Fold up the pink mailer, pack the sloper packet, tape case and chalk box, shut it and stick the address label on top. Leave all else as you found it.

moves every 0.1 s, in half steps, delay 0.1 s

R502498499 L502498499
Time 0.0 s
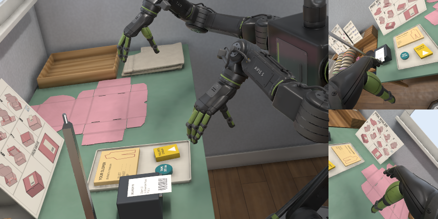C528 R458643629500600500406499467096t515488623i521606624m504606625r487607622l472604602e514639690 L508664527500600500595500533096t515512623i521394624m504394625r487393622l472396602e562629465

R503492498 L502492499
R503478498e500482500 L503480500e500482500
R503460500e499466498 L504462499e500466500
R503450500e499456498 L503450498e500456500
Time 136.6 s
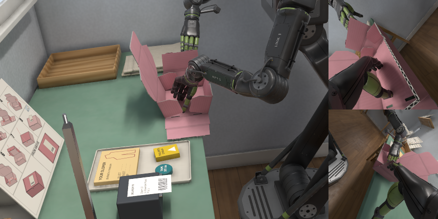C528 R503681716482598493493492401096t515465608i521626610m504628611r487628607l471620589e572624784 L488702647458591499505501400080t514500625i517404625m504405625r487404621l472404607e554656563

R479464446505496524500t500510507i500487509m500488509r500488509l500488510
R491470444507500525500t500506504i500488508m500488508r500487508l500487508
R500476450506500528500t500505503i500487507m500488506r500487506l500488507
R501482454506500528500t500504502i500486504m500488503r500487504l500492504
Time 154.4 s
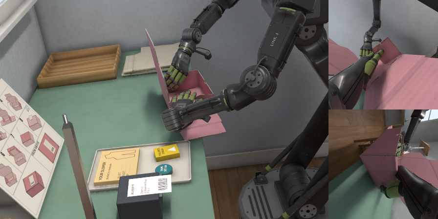C528 R477699683432572490514499401005t513545622i521566623m504566625r487567621l473567609e550640766 L493709629510584553481554418029t556396574i526357598m504347602r483355598l460377585e547655569

R505520504t508535477i500486496m501489496r501495499
R505516504t508536477i499485495r501494498 Li501500500
R505512504i499485495m500488496l500498500 L500494500t501501500i501500500
L500480500
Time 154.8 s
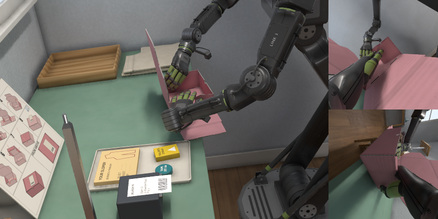C528 R477699683431572490514500401003t514547622i521565624m505565625r488566621l473567609e550640766 L493709629510584553481554418030t556396574i527355596m504347602r483355598l460377585e547655569

Rr500495499 L502466499t499500500
L502460493i500501501
L510464483502496496500i499501501
L527472469502486486500l500501500
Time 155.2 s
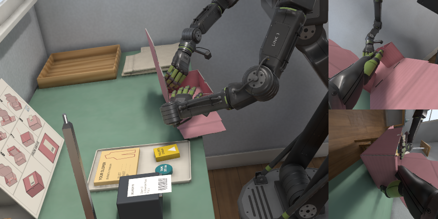C528 R477699683431572490514500401003t514547622i520565624m504565625r488566622l473566609e550640767 L493702628510584553481554418030t556396574i528356596m504347602r483355598l460377585e548654565

L540480460502478479500e553492445
L546482455502474476500
L539484463503478478500
L521490482503488488500l500500501
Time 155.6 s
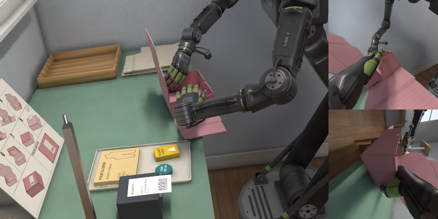C528 R477699683431572490514500401003t514547622i520565624m504565625r488566622l473566609e550640767 L501698619514582556503556417029t555396574i527357597m504347602r483355598l460378585e559652555

hold
hold
hold
L506512498
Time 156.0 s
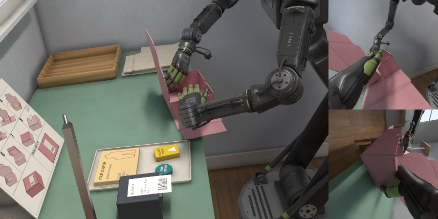C528 R477699683431572490514500401003t514547622i520565624m504565625r488566622l473566609e550640767 L503697618515581557507557418029t555396574i527357597m504347602r483355598l460378586e562651552

L509522496l500500499
L508524497
L504518499
L508512501l500499500
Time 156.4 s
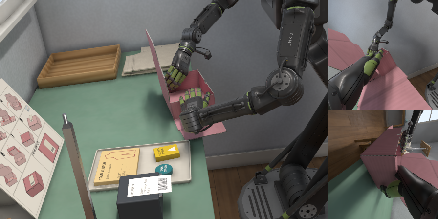C528 R477699683431572490514500401003t514547622i520565624m504565625r488566622l473566609e550640767 L504702618515580557507557418029t555396574i527357597m504347602r483355598l460377585e563653553

L512508503l500499499
L515506504l500501502
L515506504
Ll501503504
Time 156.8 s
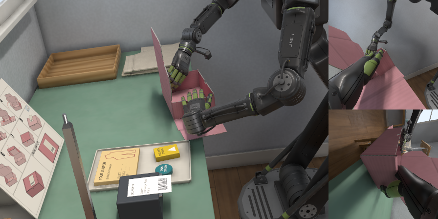C528 R477699683431572490514500401003t514547622i521565624m504565625r488566622l473566609e550640766 L506703618515580558507557418029t555396574i527356597m504347602r483355598l459374582e564653553

Ll501504505
Ll502505506
hold
hold
